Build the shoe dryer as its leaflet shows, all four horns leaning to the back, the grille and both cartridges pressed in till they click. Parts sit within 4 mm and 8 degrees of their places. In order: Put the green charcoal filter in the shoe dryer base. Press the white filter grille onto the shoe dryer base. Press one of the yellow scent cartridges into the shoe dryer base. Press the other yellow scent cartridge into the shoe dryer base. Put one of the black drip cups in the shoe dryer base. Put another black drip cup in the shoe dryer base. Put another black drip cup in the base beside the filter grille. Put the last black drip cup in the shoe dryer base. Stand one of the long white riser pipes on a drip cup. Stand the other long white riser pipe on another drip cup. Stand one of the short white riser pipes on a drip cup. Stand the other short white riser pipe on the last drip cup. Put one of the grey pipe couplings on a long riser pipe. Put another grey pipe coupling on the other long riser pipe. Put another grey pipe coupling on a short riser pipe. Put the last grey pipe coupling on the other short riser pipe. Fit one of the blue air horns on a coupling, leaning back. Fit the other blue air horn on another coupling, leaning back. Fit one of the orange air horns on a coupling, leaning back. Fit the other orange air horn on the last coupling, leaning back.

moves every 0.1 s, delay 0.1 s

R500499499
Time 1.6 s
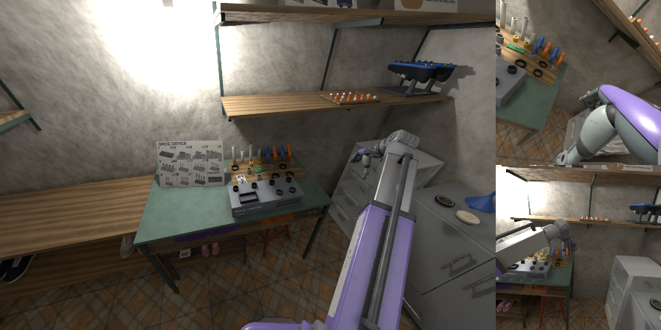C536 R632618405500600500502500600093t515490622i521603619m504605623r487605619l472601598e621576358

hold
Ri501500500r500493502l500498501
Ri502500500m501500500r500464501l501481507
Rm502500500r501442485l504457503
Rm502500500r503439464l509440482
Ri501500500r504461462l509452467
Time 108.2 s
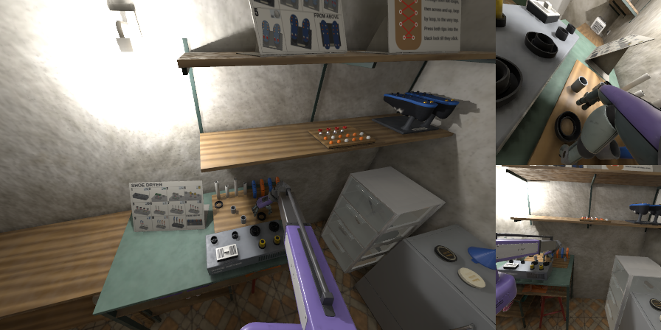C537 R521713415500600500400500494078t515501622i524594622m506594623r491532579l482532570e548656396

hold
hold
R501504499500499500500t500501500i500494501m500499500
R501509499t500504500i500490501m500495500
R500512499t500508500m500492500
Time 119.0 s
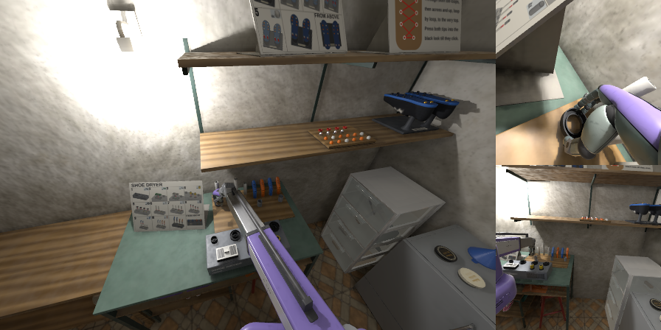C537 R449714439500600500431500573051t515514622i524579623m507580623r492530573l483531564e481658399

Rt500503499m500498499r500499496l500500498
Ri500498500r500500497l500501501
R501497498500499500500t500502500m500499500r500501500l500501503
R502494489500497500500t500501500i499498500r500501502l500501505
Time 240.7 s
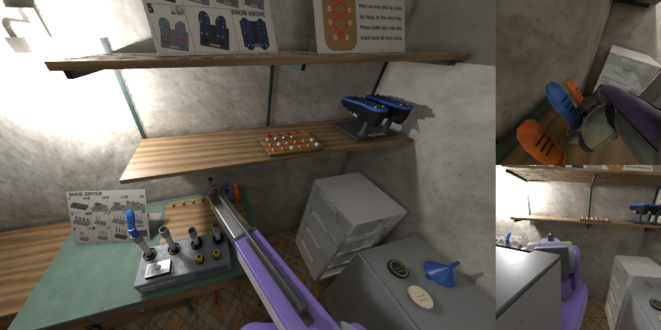C537 R463705445487590541595500531019t515528622i524562623m506562622r492528568l484530559e457655391

R480470459502499502500
R478469457502499502500
R477470458502500502500t501513496r499501497
R476469458502500502500
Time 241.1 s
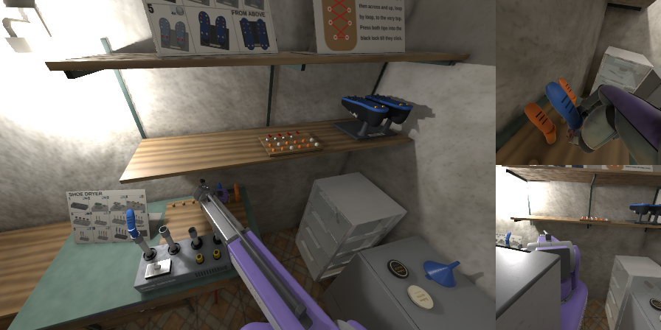C537 R455693429484589543595502532019t515528622i524562623m506561622r492528565l483531557e452645375

R476469458501499502500
R477469458501499502500
R477469458502499502500
R476470459502499502500
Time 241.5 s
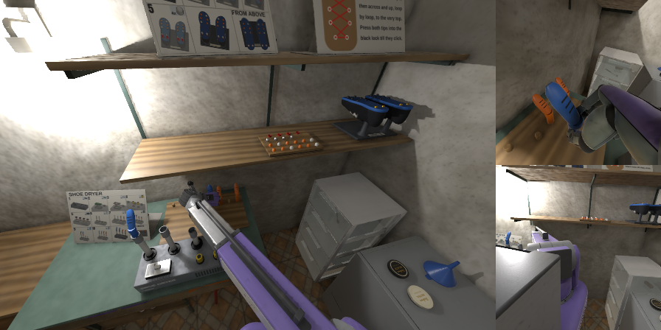C537 R444680411481587545594504533019t515528622i524562623m506562622r492529564l483531557e446635358

R475470458502500502500
R475470458501500502500
R475469459501500502500
R475469459501499502500
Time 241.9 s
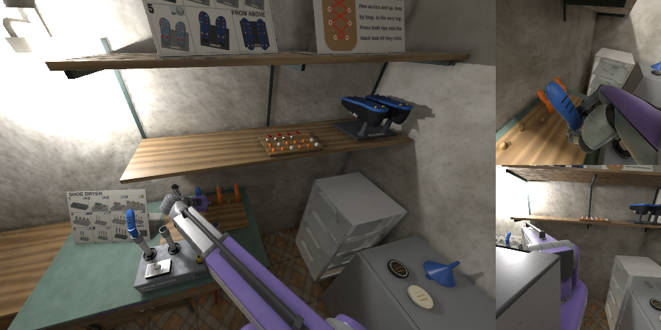C537 R434668395479585548594505534019t515528622i524562623m506562622r492529564l483531557e439625342

R475470459
R474471458500500501500
R473473459500500502500
R472474458
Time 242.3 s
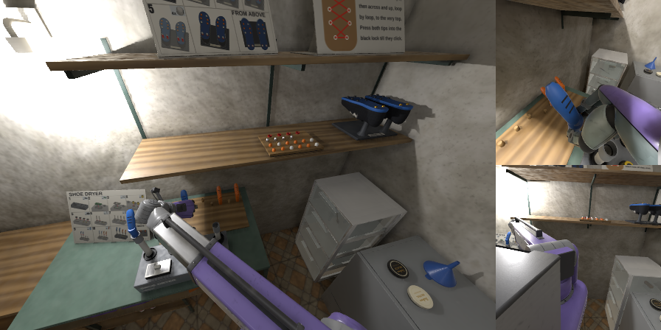C537 R423656378477584548594506534019t515528622i524562623m506562622r492529564l483531557e431615327

R472480458499500501500
R473486460
R477494467499500501500
R483498475
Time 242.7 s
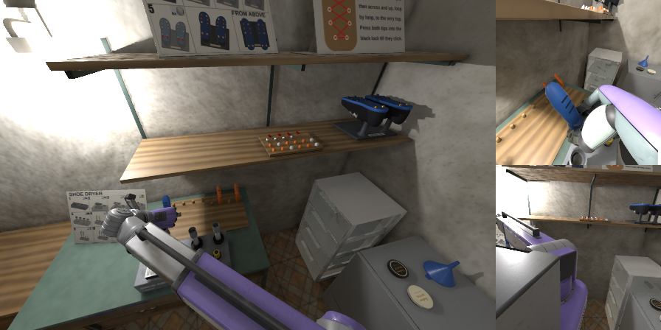C537 R412648360476584548594508534019t515528622i524562623m506562622r492529564l483531557e422608313

R490500485
hold
R500500499
R501500500499500500500
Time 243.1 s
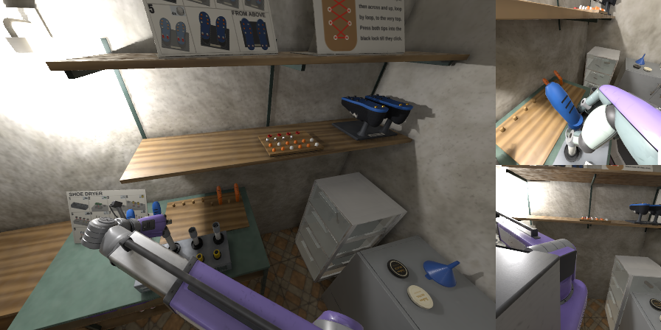C537 R407648353475584548594509534019t515528622i524562623m506561622r492529564l483531557e417607307

hold
hold
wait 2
R502499500
hold
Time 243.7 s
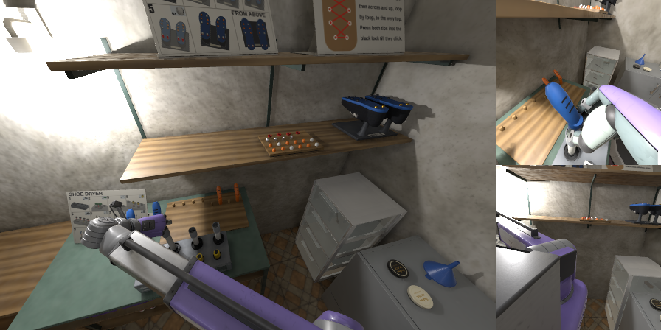C537 R407648353475585547594509534019t515528622i524562623m506561622r492529564l483531557e417607307

hold
hold
R500501501501499501500
R500504501501499502500
R501506500
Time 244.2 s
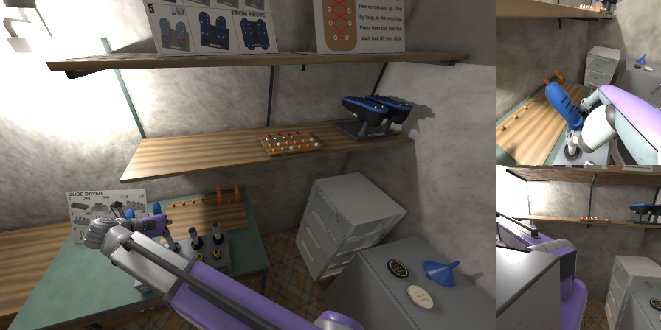C537 R406648353474584548593509535019t515528622i524562623m506561622r492529564l483531557e418607307

R501507499501500501500
R501508499
R501508499502500500500
R502507499502500500500
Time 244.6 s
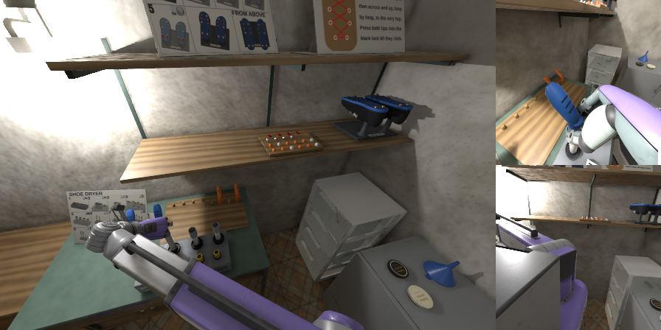C537 R406652353473583549593510535019t515528622i524562623m506561622r492529564l483531557e418611306

R502505498504500501500
R502503495509500503500t502514496m500496499
R502502493513502504500
R502501494509509504500
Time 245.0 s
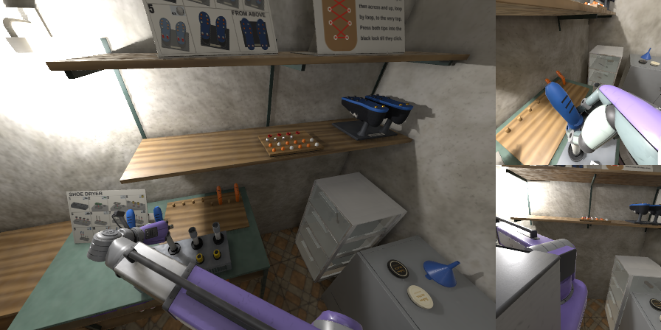C537 R407654352471577556593509535019t515528622i524562623m506562623r492529564l483531557e419615303

R500500497503515504500
R499500500499519504500
R499499501496518503500
R499498503491512501500
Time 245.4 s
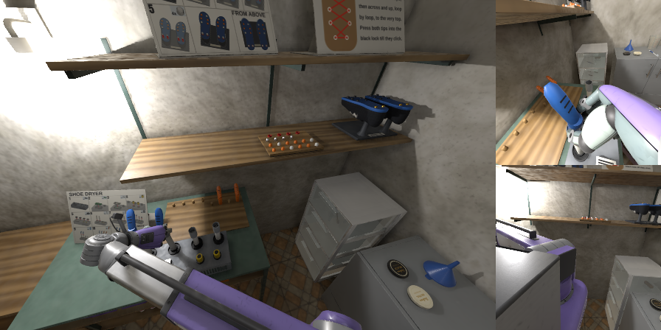C537 R407654351480573565598513515019t515528622i524562623m506562623r492529564l483531557e415617302

R500498506487505498500
R500498507486500497500
R500498507488499497500
R500498504493499498500
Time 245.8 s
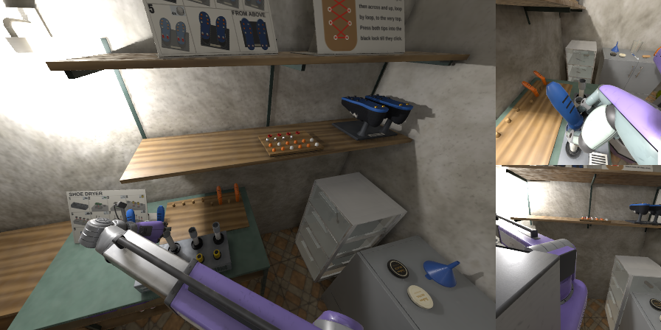C537 R406654353486584553599512506019t515528622i524562623m506562623r492529564l483531557e409612311

hold
hold
R502499500498497500500
R502500501497493500500
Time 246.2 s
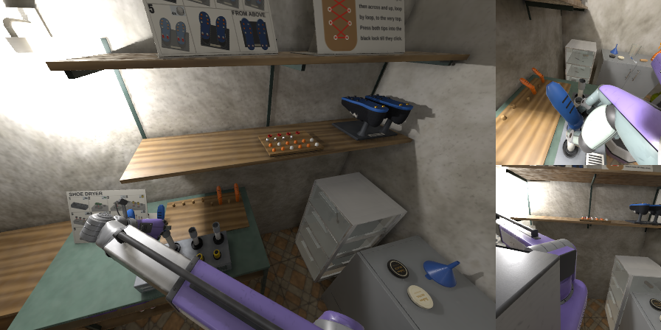C537 R406654354487586549599511506019t515528622i524562623m506562623r492529564l483531557e408611314

R502499501497488500500
R502499501499484499500
R502499501499483500500
R502500501498486500500
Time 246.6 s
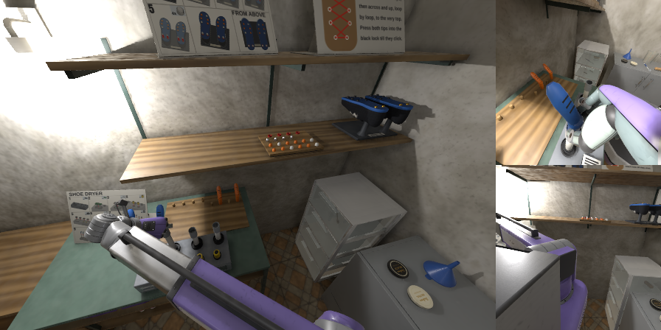C537 R406654354480588543596510525019t515528622i524562623m506562623r492529564l483531557e413610312

R502499502497492500500
R501499502496497499500
hold
hold
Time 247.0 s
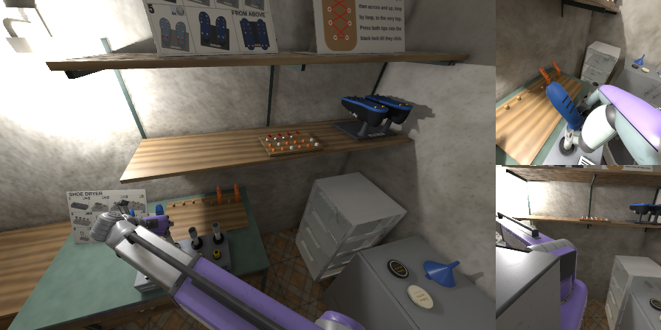C537 R406654355476590536593511534019t515528622i524562623m506562623r492529564l483531557e416609313

hold
Rt501507498i500497499m500498499r500500499
Rt501500500i500499500m500501500r500500501l501500500
Rt500499500i500501500r499500500l499500500
Rm500501500r500500499l499500500
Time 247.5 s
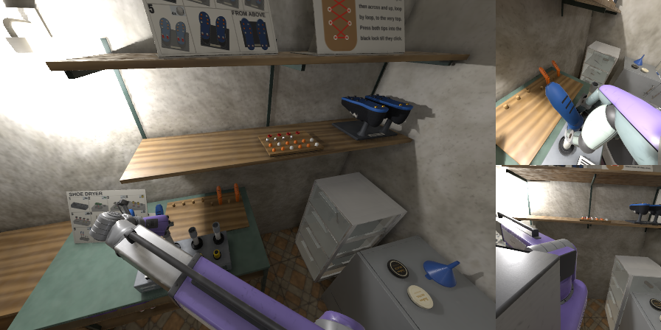C537 R406654354476590536594511534021t515526622i524562623m506562623r492529565l483531556e416609313

Rt500500499i500501500m500501500r500500499l501500500
Rt500499500i500502500m500502500l501500500
Rt500496500i500506500m500505500r500500501l501500501
Rt500494500i500510500m500509500r500501507l500499505
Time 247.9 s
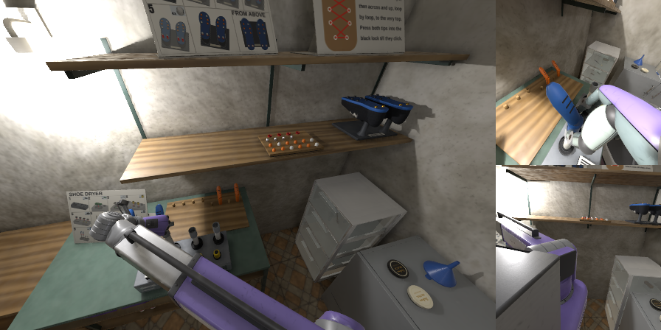C537 R406654354476590536594511534024t515525622i524564623m506564623r492529564l483531556e416609313

Rt500496500i500508500r500501506l500500510
Rt500499500i500504500l500500506
Rt500502500r499501503l500501504
Rr499501503l499502505
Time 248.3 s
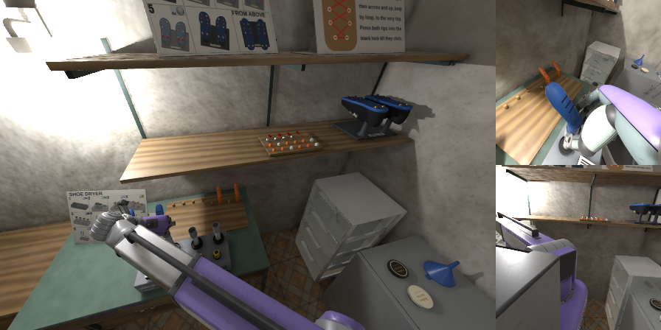C537 R406654354476590536594511534037t515521622i524573623m506572623r492530571l483530563e416609313

hold
Rr500501503
Rr500501503
Rl501500502
Rr500500502
R503498498t500497500i500503500m500503500
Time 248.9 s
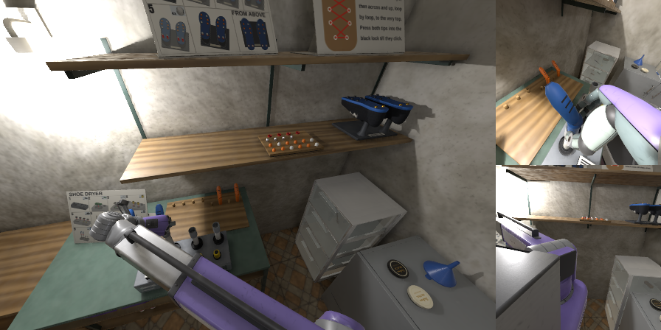C537 R406654354476590536594511534035t515522622i524573623m506573623r491532577l481532568e416609313

R506496493t500495500i500505500m500505500l500500502
R510493487
R514492483
R519494485
